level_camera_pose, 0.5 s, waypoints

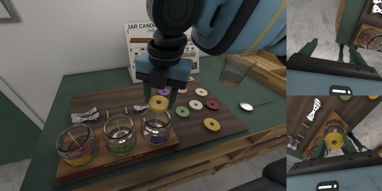R 43 232 230, 0 100 -1, 93 0 -37, 53. L -366 213 96, -1 100 0, 96 1 27, 98. Base. Head -16 42. Camera 405, 0 68 74, 100 0 0
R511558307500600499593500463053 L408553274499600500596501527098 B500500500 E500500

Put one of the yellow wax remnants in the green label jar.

R484558306500600500599500484042 E501500
